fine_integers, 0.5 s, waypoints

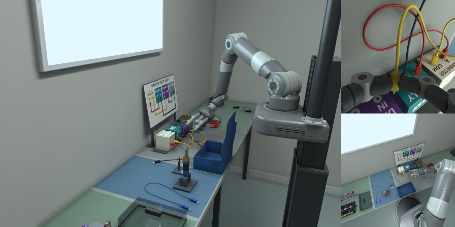R 521 -270 873, 44 55 -71, 4 78 63, 5, tips 0 -19 157, 30 89 179, 0 9 161, -30 89 179. Base. Camera 135 1336 1506, 31 -90 -30, -94 -33 2
52071,-27011,87329,2557,25654,8904,517,0,-1908,15705,3034,8875,17885,0,939,16095,-3034,8880,17871,0,0,0

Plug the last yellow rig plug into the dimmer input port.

54673,-28930,84708,2836,25695,9578,0,0,-714,14993,3034,9303,17715,0,-1166,14691,-3034,9380,17671,5,0,-1
